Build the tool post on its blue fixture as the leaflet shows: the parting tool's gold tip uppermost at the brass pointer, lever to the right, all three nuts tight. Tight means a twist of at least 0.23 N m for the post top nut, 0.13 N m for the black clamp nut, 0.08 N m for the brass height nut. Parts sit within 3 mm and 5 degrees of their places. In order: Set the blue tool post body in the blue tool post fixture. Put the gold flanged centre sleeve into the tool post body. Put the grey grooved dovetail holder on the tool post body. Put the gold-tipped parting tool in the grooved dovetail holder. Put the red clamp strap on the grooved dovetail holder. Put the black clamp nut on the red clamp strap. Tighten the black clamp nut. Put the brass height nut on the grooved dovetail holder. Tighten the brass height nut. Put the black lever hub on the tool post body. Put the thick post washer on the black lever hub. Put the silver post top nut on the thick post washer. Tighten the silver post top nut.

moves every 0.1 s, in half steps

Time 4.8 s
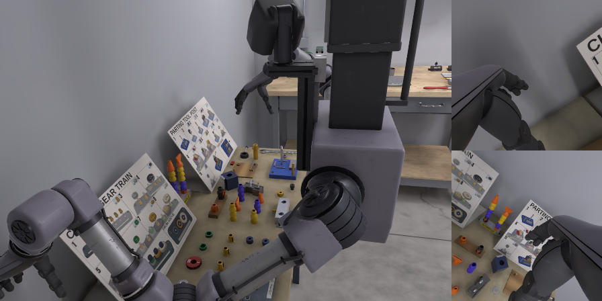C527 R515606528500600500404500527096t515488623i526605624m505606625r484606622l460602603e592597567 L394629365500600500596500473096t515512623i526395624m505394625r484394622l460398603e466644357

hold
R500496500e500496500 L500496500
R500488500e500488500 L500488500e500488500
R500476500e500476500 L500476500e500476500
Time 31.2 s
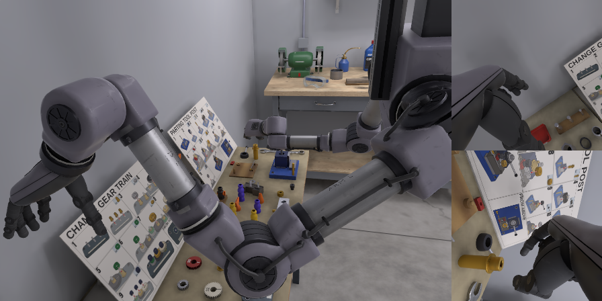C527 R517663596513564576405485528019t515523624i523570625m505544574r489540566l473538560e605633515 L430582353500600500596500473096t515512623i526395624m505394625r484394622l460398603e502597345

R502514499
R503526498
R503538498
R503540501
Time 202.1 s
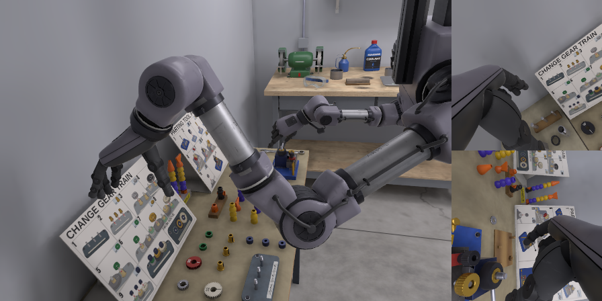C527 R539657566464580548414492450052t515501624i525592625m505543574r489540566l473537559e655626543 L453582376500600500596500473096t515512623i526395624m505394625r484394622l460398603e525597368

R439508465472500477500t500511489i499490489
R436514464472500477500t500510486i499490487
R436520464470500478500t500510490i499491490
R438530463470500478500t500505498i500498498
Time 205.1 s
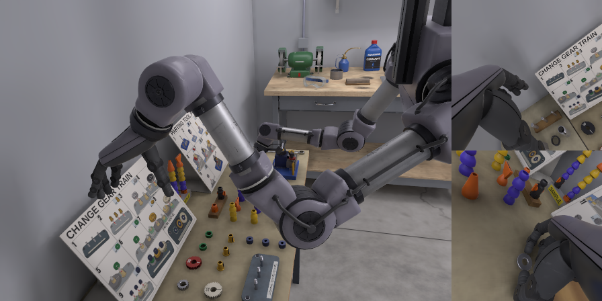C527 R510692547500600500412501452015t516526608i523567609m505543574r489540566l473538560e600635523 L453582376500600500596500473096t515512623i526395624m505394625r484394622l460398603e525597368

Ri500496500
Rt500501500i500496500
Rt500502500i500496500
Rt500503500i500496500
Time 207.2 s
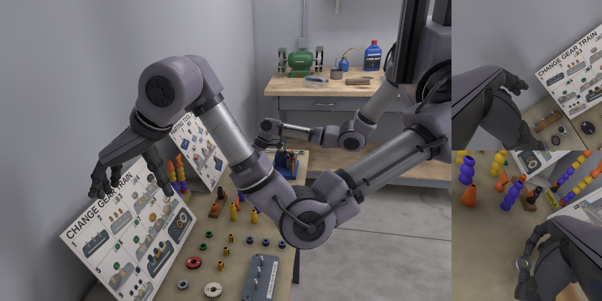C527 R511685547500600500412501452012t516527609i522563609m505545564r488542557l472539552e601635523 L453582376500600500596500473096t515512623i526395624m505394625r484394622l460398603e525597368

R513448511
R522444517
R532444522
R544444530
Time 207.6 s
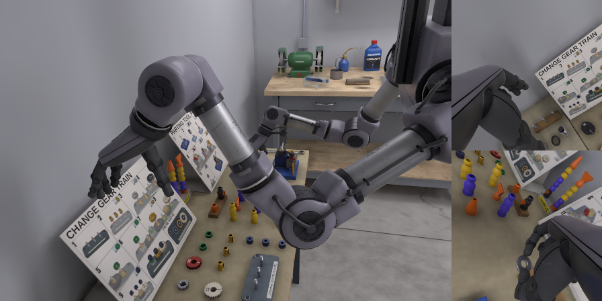C527 R516674551500600501412501452012t516527609i522563609m505545564r488542557l472539552e606635528 L453582376500600500596500473096t515512623i526395624m505394625r484394622l460398603e525597368

R554446539
R564450548
R571456551
R577464554
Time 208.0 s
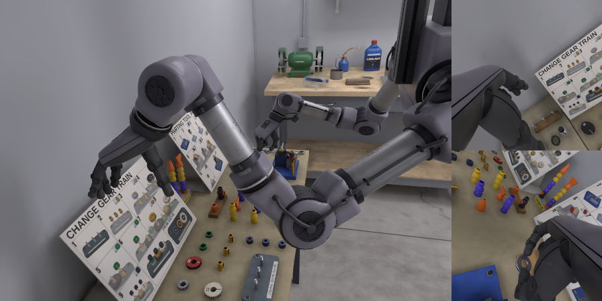C527 R530664560500600501413501452012t516527609i522563609m505545564r488542557l472539552e621630543 L453582376500600500596500473096t515512623i526395624m505394625r484394622l460398603e525597368

R573476551
R566488546
R550500535
R533512524
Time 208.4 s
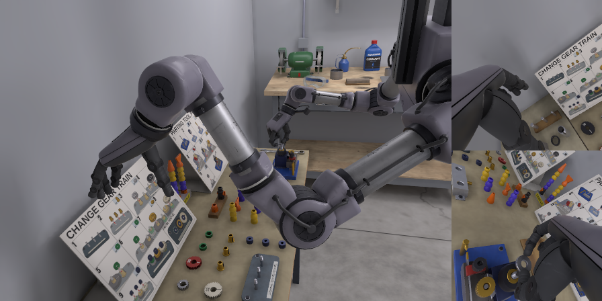C527 R541661568500600501412501452012t516527609i522563609m505545564r488542557l472539552e638618557 L453582376500600500596500473096t515512623i526395624m505394625r484394622l460398603e525597368

R520514514
R509508506
hold
hold
hold
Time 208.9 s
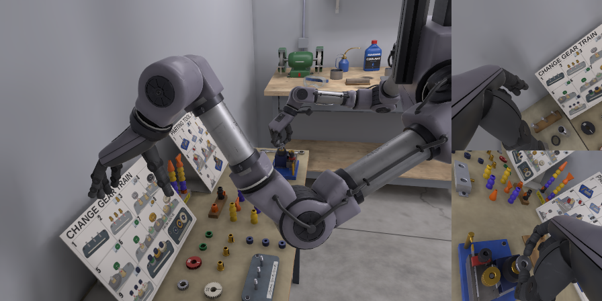C527 R544663570500600500413501452012t516527609i522563609m505545564r488542557l472539552e640615559 L453582376500600500596500473096t515512623i526395624m505394625r484394622l460398603e525597368

R499502498
R496502498499502498500
R496504498498502497500
R498506501
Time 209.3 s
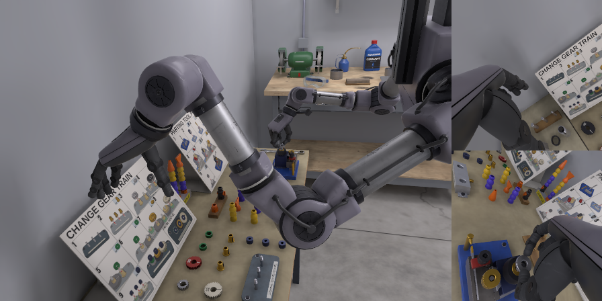C527 R543664570502600499412501452012t516527609i522563609m505545564r488542557l472539552e639617558 L453582376500600500596500473096t515512623i526395624m505394625r484394622l460398603e525597368

R501508502
R500510500
R499510498
R500510500
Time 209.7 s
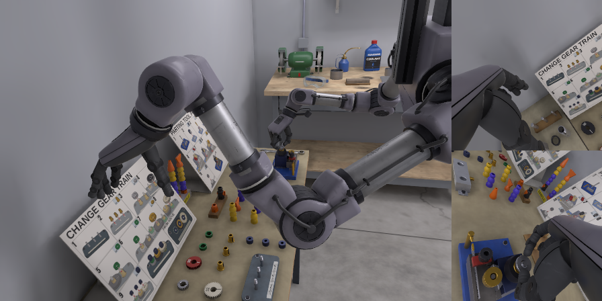C527 R543666570502600499412501452012t516527609i522563609m505545564r488542557l472539552e639618557 L453582376500600500596500473096t515512623i526395624m505394625r484394622l460398603e525597368

R500510500
R500510500
R500508500
R500508500
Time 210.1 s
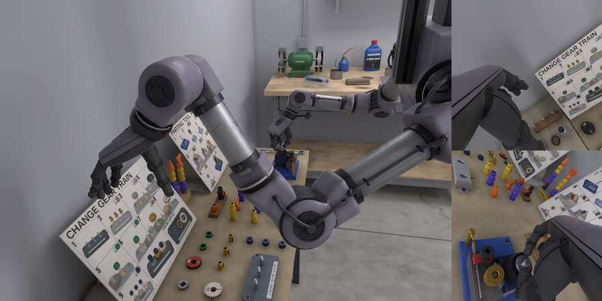C527 R543668570502600499412501452012t516527609i522563609m505545564r488542557l472539552e638619556 L453582376500600500596500473096t515512623i526395624m505394625r484394622l460398603e525597368

R500508500
R500500500
hold
hold
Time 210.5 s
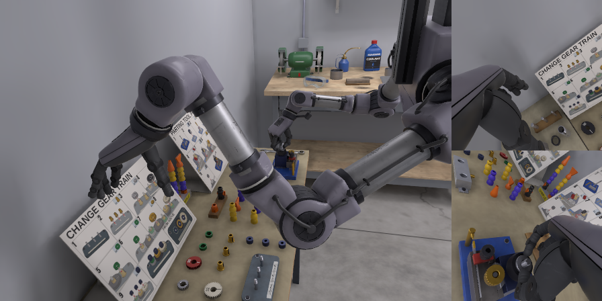C527 R543668570502600499412501452012t516527609i522563609m505545564r488542557l472539552e638619556 L453582376500600500596500473096t515512623i526395624m505394625r484394622l460398603e525597368

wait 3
Rt500505499i500496499
Rt500502499i500498499
Rt500499500i500500499
Ri500501500
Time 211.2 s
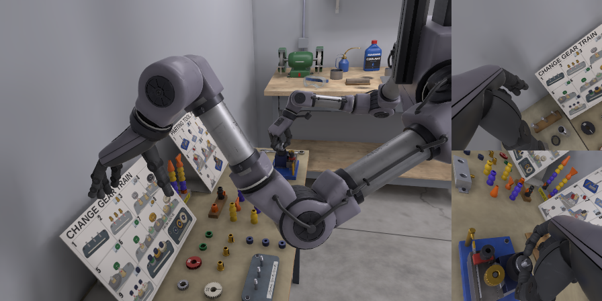C527 R543668570502600499412501452012t516527609i522563609m505545564r488542557l472539552e638619556 L453582376500600500596500473096t515512623i526395624m505394625r484394622l460398603e525597368

Rt500499500
Rt500498500i500502500
R500498500t500496500i501506500m500499505r500499504l500499503
R500492500m500500506r500499505l500499505
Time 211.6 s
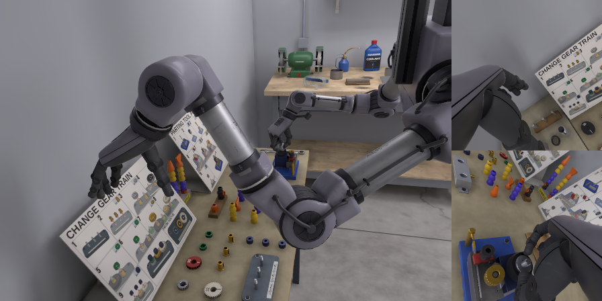C527 R543668570502600499412501452015t516524608i523565609m505544566r488542558l473539553e638619556 L453582376500600500596500473096t515512623i526395624m505394625r484394622l460398603e525597368

R500486500t500498500m500500506r500499506l500499505
R500478500m500500505r500499505l500499504
R500472500
R500466500
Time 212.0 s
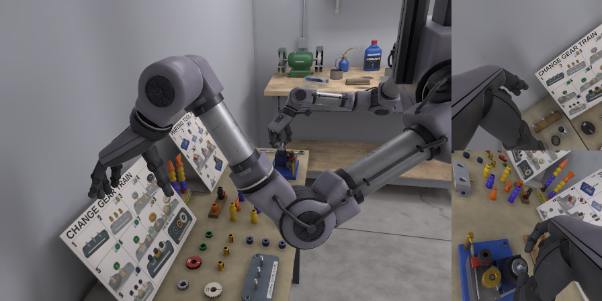C527 R543663570502600499412501452019t516522608i523569609m505544573r489540565l473538559e639616558 L453582376500600500596500473096t515512623i526395624m505394625r484394622l460398603e525597368

R500468500m500500501r500500501l500500501
R500480500
hold
hold
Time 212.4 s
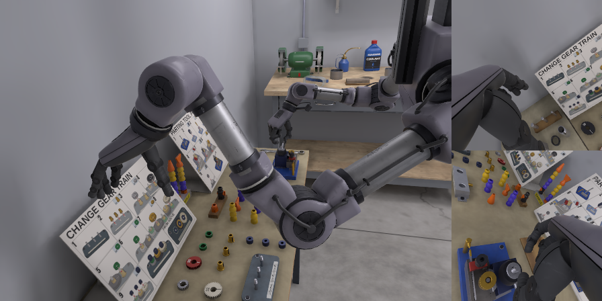C527 R543659570502600499412502452019t516522608i523569609m505544574r489540566l473538559e640614560 L453582376500600500596500473096t515512623i526395624m505394625r484394622l460398603e525597368

Ri500501501
Rt500498504i500504506
Rt499489512i501515514
Rt499476515i502527515
